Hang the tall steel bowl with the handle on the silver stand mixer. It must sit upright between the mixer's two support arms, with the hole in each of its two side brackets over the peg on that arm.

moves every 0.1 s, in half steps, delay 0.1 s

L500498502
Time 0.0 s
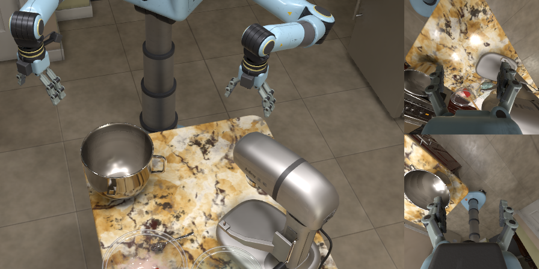C548 R401792541500600500412500547104e409743620 L544795541499600500588501453104e592766598

R500494502 L500494502
R500484502e500486500 L500484502e500486500
R500466502e500468500 L500470500e500470500
R500452502e500454500 L500454500e498458500
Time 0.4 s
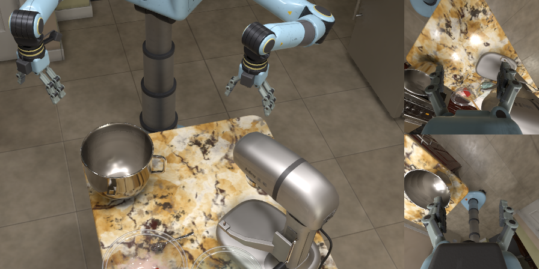C548 R401789541500600500412500547104e409740620 L544792541499600500588501453104e592764598

R500442502e500452500 L500442502e494460496
R500442502e500454500 L500440502e494462494
R500448502e500456500 L500448500e496460496
R500452502e500458500 L500452500e498458498
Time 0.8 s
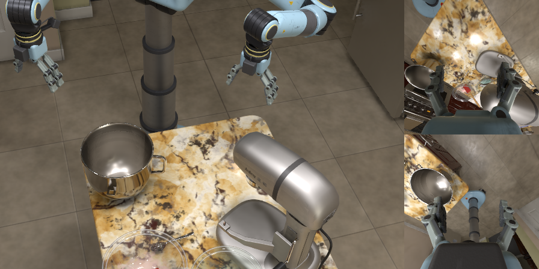C548 R401778542500600500412500547104e409730621 L544781541499600500588501453104e591756597

R500452500e500458500 L500452502e500454500
R500452500e500456500 L498452502e500454500
R500454502e500456500 L498454502e500452500
R500454502e500456500 L500452500e500452500
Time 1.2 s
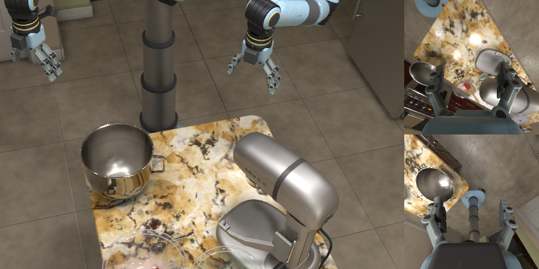C548 R401768542500600500412500547104e409722620 L544772541499600500588501453104e591746597

R500458502e500462500 L500458500e504448504
R500470502e500474500 L500470502e506452506
R500486502 L500486502
hold
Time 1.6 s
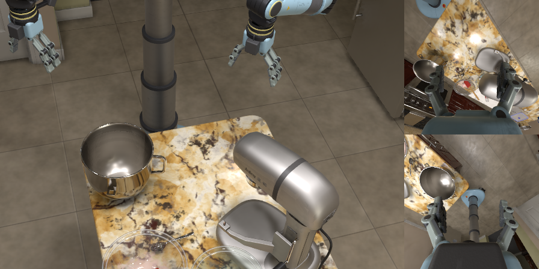C548 R401762542500600500412500547104e409716620 L544765541499600500588501453104e592738598

L500498500
hold
hold
hold
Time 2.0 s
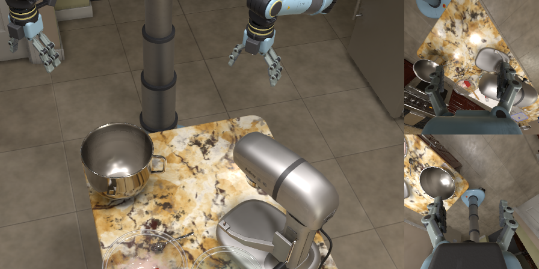C548 R401763542500600500412500547104e409716620 L544765541499600501588501453104e591738597

L492508498500494504500
L482522494502484508500
L470538490504474512500
L462546486506468514500
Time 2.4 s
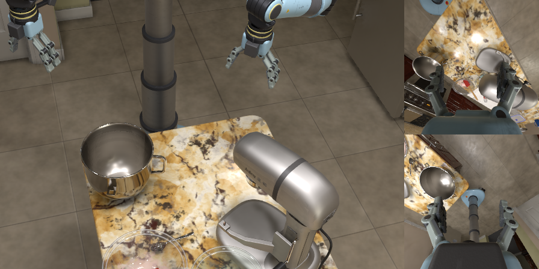C548 R401762542500600500412500547104e409716620 L541769540494600502592506462104e590743597

L456552486506466514500
L452552488506464514496
L452552490508464514500
L450550492510464516491
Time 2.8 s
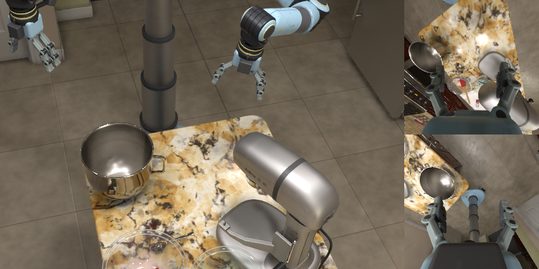C548 R401762542500600500412500547104e409716620 L532780537484599504598516486100e583755595

L448550494510466516500
L446550496512464514493
L444550498512466512500
L442550500514466512493
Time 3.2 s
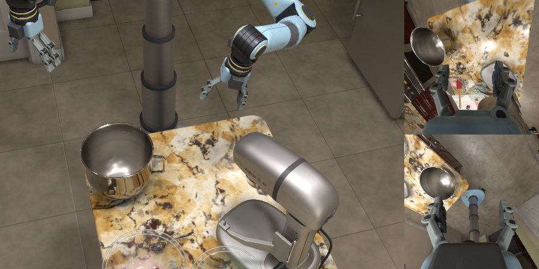C548 R401762542500600500412500547104e409716620 L521791536473596508596526512088e575766594

L442548502516466512500
L442548504516466510492
L438546506518466510500
L436546510518466510493
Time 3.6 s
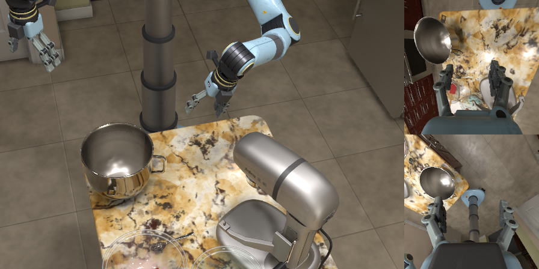C548 R401762542500600500412500547104e409716620 L509801537464593511588530537074e565776595

L434544512520466510500
L434544514520468508493
L432542516522468508500
L430540518522468508492
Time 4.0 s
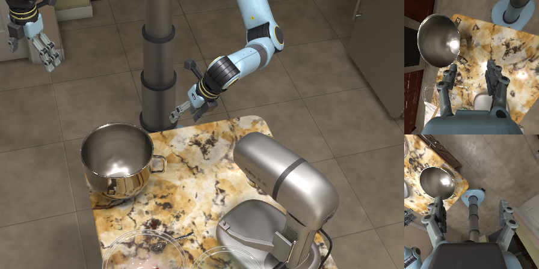C548 R401762542500600500412500547104e409716620 L495810539455588516575527560062e555784597

L428538520522468506500
L426538522524470506495
L424536526526470506500
L422534528526472506500
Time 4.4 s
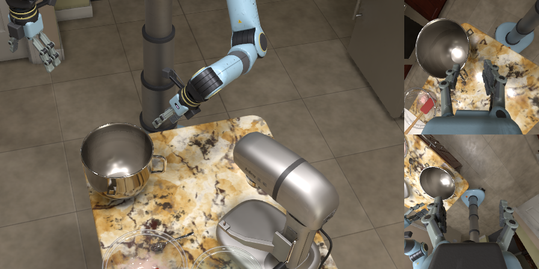C548 R401762542500600500412500547104e409716620 L481818543448583520559518579051e544791601

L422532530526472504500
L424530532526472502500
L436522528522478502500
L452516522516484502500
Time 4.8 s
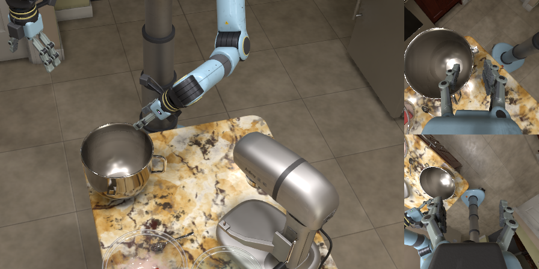C548 R401762542500600500412500547104e409716620 L466824549443578525544504590051e532796605

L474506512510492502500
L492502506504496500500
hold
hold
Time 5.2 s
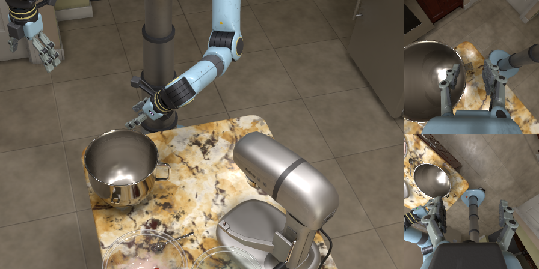C548 R401762542500600500412500547104e409716620 L462825551441577526540500592051e530797606

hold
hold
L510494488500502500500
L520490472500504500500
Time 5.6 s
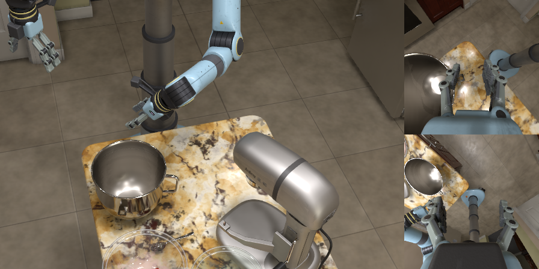C548 R401762542500600500412500547104e409716620 L463825550441577526540500592051e530796605

L534492452500506500500
L540500444500508500500
L538508448500506500500
L526510464500504500500
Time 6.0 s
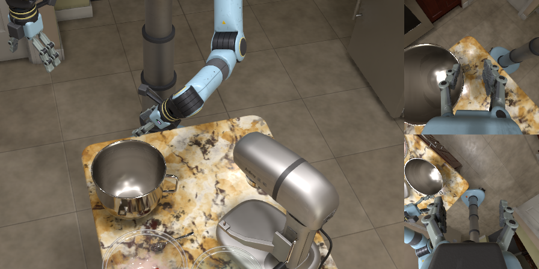C548 R401762542500600500412500547104e409716620 L470824540442576529545500590051e532791597

L514508482498502500500
hold
R500498502
hold
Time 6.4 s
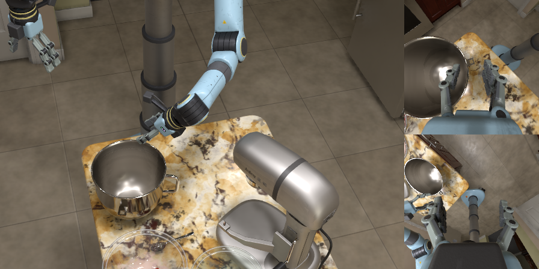C548 R401762542500600500412500547104e409716620 L472826538443577529545500589051e532789595

hold
hold
L504494492
L510490482
L514496476
